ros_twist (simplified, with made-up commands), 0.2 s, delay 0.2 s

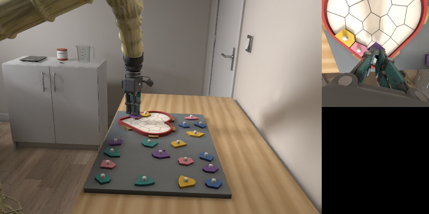R 709 -156 881, 0 0 -100, -80 -60 0, 12. Base. Camera 164 -1203 1310, 52 79 -33, 84 -54 4

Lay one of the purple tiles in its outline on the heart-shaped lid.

twist: {linear: {x: -0.017, y: 0.044, z: -0.023}, angular: {x: -0.02, y: -0.01, z: 0.15}}
gripper: {position: 0.000}
cmd_vel: {linear: {x: 0.000, y: 0.000}, angular: {z: 0.00}}
